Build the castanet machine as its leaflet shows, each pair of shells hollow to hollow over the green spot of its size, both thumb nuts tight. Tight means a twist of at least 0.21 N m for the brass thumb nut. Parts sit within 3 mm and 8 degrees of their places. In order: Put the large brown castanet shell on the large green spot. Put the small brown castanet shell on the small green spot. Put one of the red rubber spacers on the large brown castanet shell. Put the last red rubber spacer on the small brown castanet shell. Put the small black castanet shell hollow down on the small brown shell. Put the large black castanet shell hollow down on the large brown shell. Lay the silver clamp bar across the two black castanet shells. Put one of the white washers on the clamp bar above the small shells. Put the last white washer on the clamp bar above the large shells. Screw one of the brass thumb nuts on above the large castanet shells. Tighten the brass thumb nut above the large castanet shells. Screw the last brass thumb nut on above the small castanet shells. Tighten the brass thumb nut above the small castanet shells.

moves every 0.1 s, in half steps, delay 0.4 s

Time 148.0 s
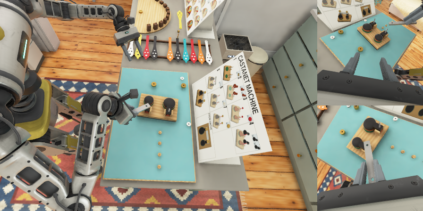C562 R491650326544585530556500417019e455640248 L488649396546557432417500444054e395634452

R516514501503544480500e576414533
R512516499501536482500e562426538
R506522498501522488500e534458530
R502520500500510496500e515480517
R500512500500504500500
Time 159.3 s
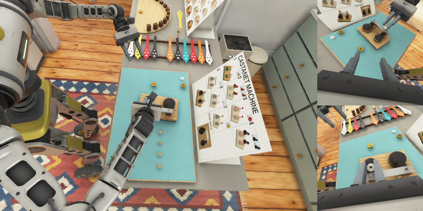C562 R505657344511557581599499488019e467608237 L488649396546557432417500444054e395634452

R500508500
R502508500
R500506500
R500506500
R500512500
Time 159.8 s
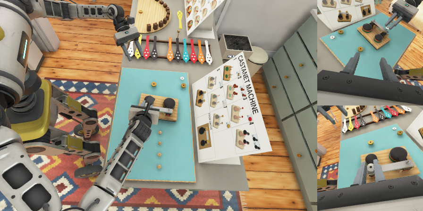C562 R503659341510558581599500488019e465608234 L488649396546557432417500444054e395634452

R500516500
R500514500
R500512500
R500508500
R500504500
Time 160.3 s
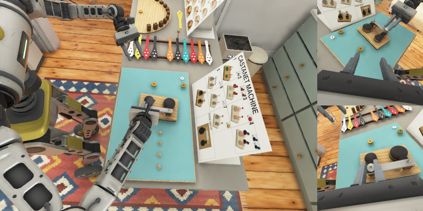C562 R503661341510558581599500488019e465609235 L488649396546557432417500444054e395634452

hold
hold
R500500500500500500514
R500500500500500500510
hold
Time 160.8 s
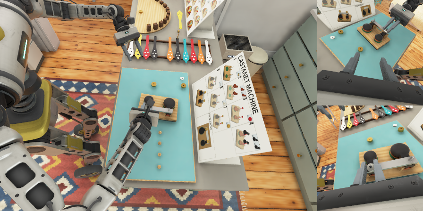C562 R503664341510558581599500488019e465610235 L488649396546557432417500444054e395634452

hold
hold
hold
R500486500
R500470498
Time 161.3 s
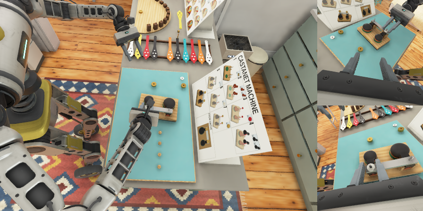C562 R503664341510558581599500488029e465610235 L488649396546557432417500444054e395634452

R501454492
R501448484
R504452470500498500500
R505460458
R505474456502498500500
R504486462
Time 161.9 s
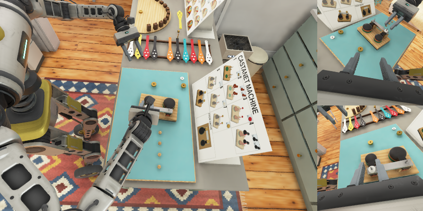C562 R503657340510558581599500488029e465608234 L488649396546557432417500444054e395634452

R503496478500498502500
hold
hold
B500500499
B500500492
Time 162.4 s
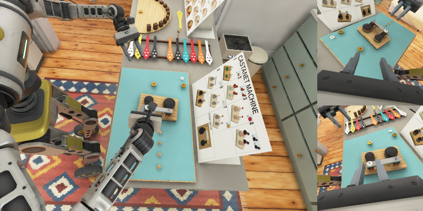C562 R504649330509557582599500489029e459604227 L488649396546557432417500444054e395634452

B500500480
R500500498 B500500465
L500500498 B500500452
R498500498 B500500441
R498500498 L500500498 B500500433
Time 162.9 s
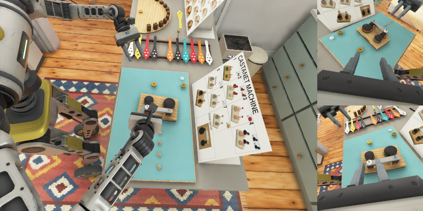C562 R504649328510557581599500488029e458604227 L489649394545557431416500446054e396634452

L500500498 B500500428
B500500426
R500500500 B500500427
B500500431
B500500438
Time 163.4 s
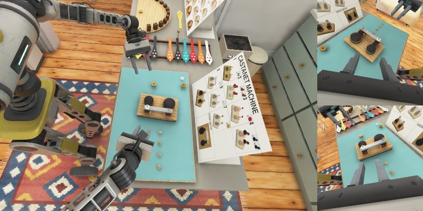C562 R500649304526557578595500468029e436603215 L499649372530557423407500464054e417634449

B500500448
B500500460
R502500502 B500500474
L502500502 B500500489
R502500502 L502500504
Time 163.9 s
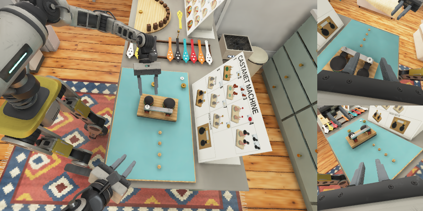C562 R488649276545557569584500445029e403603207 L504649343509557419401500489054e446634437

hold
hold
hold
L511504513500494500500
L522510529500488500482
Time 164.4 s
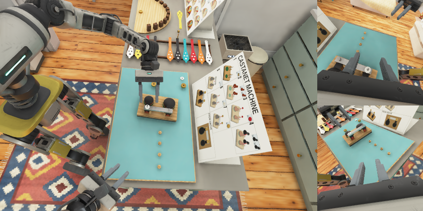C562 R485649270549557566580500440029e393604206 L505649336504557418400500495054e454634432

L533514544500482500500
L541518555500478500500
L552522567500474500500
L559526576500470500500
L561526580500468500500
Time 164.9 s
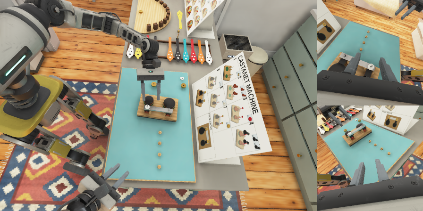C562 R485649270549557566580500440029e393604206 L508650340509557418401500489037e453633434

L561526582500468500500
L563526584500468500500
L563526584500468500500
L561526584502466500500
L561526584502466500500
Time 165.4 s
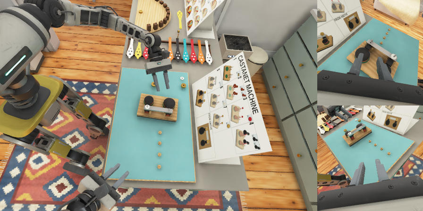C562 R485649270549557566580500440029e393604206 L522657359530557423407500464036e446630440

L559526582500468500500
L557526580500470498500
L550522569502472498500e503512490
L541520555502478500500e505510490
L524526532500484500500e503510490
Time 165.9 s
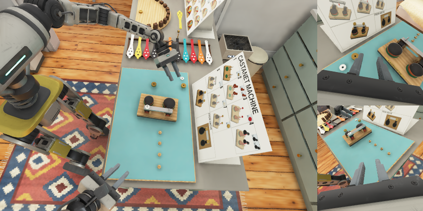C562 R485649270549557566580500440029e393604206 L539664382551557436422500438036e444628443

L509528513500490500500e499512492
L500520502
L500508500500498500500
hold
hold
